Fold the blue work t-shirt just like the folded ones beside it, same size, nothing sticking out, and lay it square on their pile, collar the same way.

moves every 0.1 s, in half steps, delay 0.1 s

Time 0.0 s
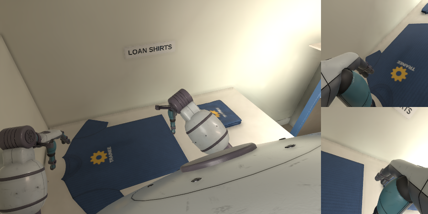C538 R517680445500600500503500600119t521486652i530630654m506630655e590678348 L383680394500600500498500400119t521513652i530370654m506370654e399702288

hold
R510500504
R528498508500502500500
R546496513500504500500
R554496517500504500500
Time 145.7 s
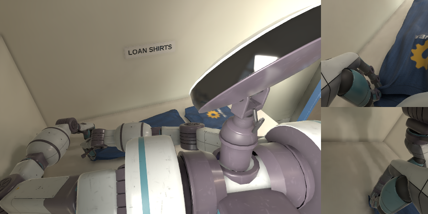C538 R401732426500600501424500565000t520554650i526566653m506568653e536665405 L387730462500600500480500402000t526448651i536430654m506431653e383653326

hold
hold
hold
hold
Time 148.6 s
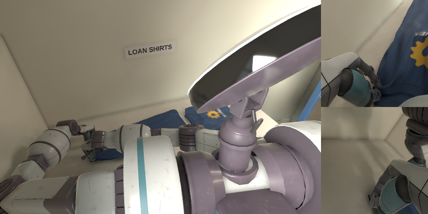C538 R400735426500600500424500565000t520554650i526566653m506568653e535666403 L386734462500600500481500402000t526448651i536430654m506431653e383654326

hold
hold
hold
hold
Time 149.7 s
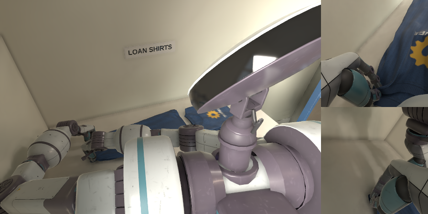C538 R400736426500600500424500565000t520554650i526566653m506568653e535666403 L386734461500600500481500402000t526448651i536430654m506431653e383654326

R502498498t502498500i503498499m500502500 L500500504t497500499i495504498m500498500
R504498498t501487503i502509502m500508502 L498500504t497511502i498495500m500493501
R504498496t501489503i501506502m500505502 L498500506t498509502i499497500m499495501
R504500496t501488502i501509501m500507501 L500500506t498512502i499493501m500493501
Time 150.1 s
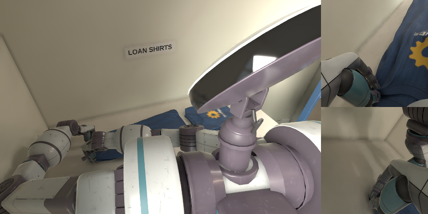C538 R401735425500600501424500565000t520551651i529567653m506570653e536667403 L386734462500600500481500402002t523451652i530430654m506429653e383655327

R502500496t500496501i501503500m500502500 L502500506t500505501m500497501
R502500496t500495500i501506500m500504500 L500500506t500505500i500492500m500495500
R502500494t500499500i500502500m500501500 L500500506t501500500i500496500m500499500
R504500496t500496500i500504500m500504500 L500500506t500504500i500493500m500496500
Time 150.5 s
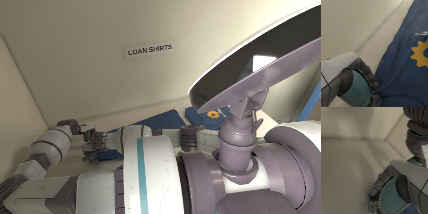C538 R401735424500600501424500565015t521540653i530576654m506576655e537667404 L386734463500600500481500402018t521461654i529423654m506423654e384655328

R504500496t500498500i500501500m500501500 L500500506t500502500i500496501m500498500
R502500496t500495500i500505500m500505500 L500500506t500505500i501493500m500495500
R502500496t500498500i500502500m500502500 L500502506t500502500i501497500m500498500
R502500496t500495500i500505500m500505500 L500502504t500505500i501495500m500495500
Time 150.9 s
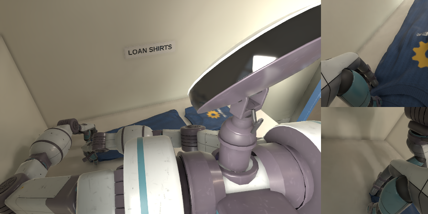C538 R402735424500600501424500565022t521537653i530579654m506579655e537668404 L386734465500600500481500402026t521465653i530416655m506419654e384656329

R504502496t500498500i500501500m500501500 L500500504t500502500i500498500m500498500
R504500496t500495500i500505500m500504500 L500500504t500505500i500494500m500495500
R504500496t500498500i500502500m500501500 L500500506t500502500i500497500m500498500
R502500496t500495500i500505500m500505500 L500500506t500505500i500494500m500495500
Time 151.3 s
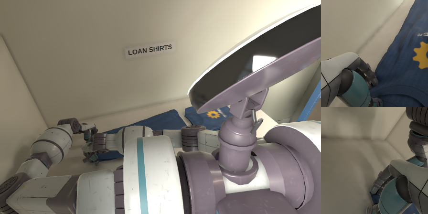C538 R403735423500600501424500565030t521533653i530583654m506583655e538668404 L386734466500600500481500402034t521468653i530412654m506415654e385656330

R504502496t500499500i500501500m500502500 L500502506t500502500i500498500m500498500
Rt500496500i500504500m500505500 L500502504t500505500i499495500m500495500
R504500498t501498500i500501500m500501500 L500500504t501503500i499498500m500498500
R504500496t501495500i500505500m500504500 L500500506t501506500i499495500m500495500
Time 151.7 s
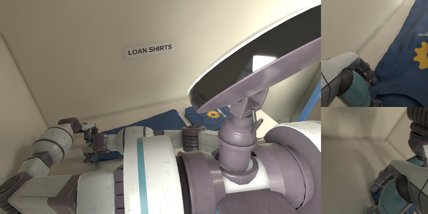C538 R403736422500600501424500565037t521529653i530587654m506587655e539669404 L386735467500600500481500402042t521472653i530408654m506411654e385657331

R502500496t500494500i500506500m500506500 L500500506i500495500
hold
hold
R500500500t500498500 Li500499501
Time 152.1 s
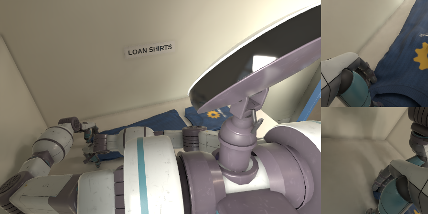C538 R404735421500600501424500565049t521523653i530593655m506593655e539669404 L386734468500600500481500402052t522478653i529403654m506406654e385657332

Li500500501
Li501501501
Li501502500
R500498500
R502484500 L500496500
R502468500 L500488500i500501500
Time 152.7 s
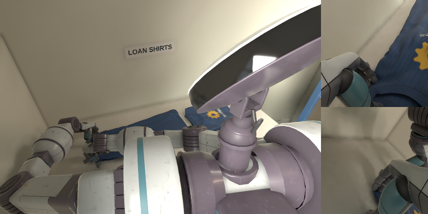C538 R404735421500600500424500565052t521522653i530594654m506595655e540669404 L386734468500600500481500402052t522478653i530405655m506406654e385657332

R504456500498500500500 L500482500
R508454498 L500482500
R510456498e510482520 L500482500500498500500
R510458500 L500482500
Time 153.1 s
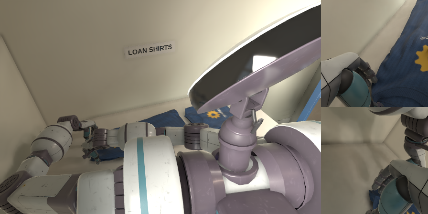C538 R405726421500600500424500565052t521522653i530594654m506595655e541667407 L386731468500600500482500402052t522478653i530405655m506406654e385656331

R514462502 L498480498
R518466502500504500500 L498478498500498500500
R524468502500506500500 L500476498
R530468504500506498500e522488520 L500476498
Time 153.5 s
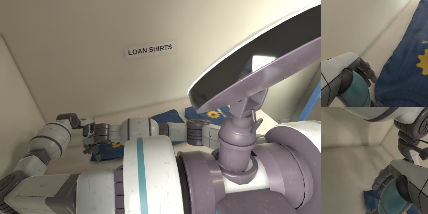C538 R409718421499600500426499567052t521522653i530594654m506595655e544664411 L386726467500600500483500401052t522478653i530405655m506406654e383654330

R540470509500506498500e531468536 L500476498500498500500
R546470513498506500500e539460541 L500474500
R554472517498508500500e547474535 L500474498
R562472517498508498500e552488527 L500474498500498500500
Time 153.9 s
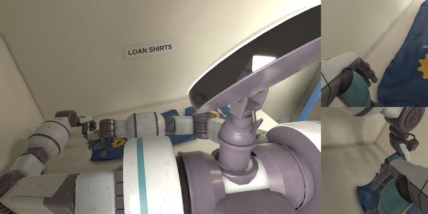C538 R418711423499600500429499570052t521522653i530594654m506595655e551659417 L386721467500600500484500401052t522478653i530405655m506406654e382651329

R570472517498506498500e558496525 L500472496500496500500
R574472523500506498500e566494525 L502468496500494500500
R582476525500508498500e572494523 L502470492500492500500
R586476527500508498500e576494523 L502468492500492500500
